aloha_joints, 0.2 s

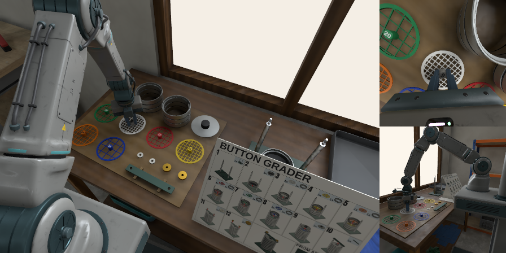R joints -15 56 4 101 -9 23 -11, 543 163 28, 1 0 -100, 60 -80 0, 17. Torso joints 588. Base. Camera 59 -264 753, 59 21 -78, 35 -94 2
[-0.264, 0.980, 0.078, 1.763, -0.165, 0.398, -0.188, 0.15, 0.588, 0.000, 0.000, 0.000]

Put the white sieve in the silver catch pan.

[-0.236, 0.915, 0.089, 1.799, -0.166, 0.428, -0.207, 0.01, 0.588, 0.000, 0.000, 0.000]
